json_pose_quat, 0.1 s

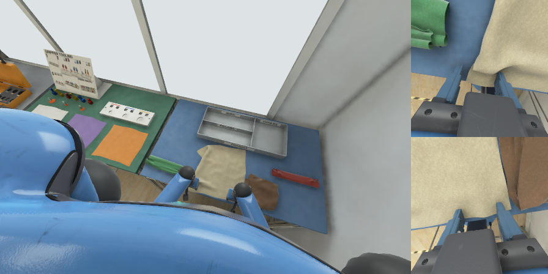R 277 -90 16, 0 1 -100, 0 -100 -1, 60. L 277 165 18, 0 0 -100, 0 -100 0, 60. Base. Camera 95 20 932, 49 15 -86, 29 -96 0
{"right": {"position": [0.277, -0.090, 0.016], "rotation": [0.003, -1.000, -0.001, -0.002], "gripper": 0.060}, "left": {"position": [0.277, 0.165, 0.018], "rotation": [0.001, -1.000, -0.002, 0.000], "gripper": 0.060}, "base": [0.000, 0.000, 0.000]}

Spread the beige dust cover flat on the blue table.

{"right": {"position": [0.279, -0.089, 0.025], "rotation": [0.002, -1.000, 0.000, -0.002]}, "left": {"position": [0.278, 0.165, 0.026]}}
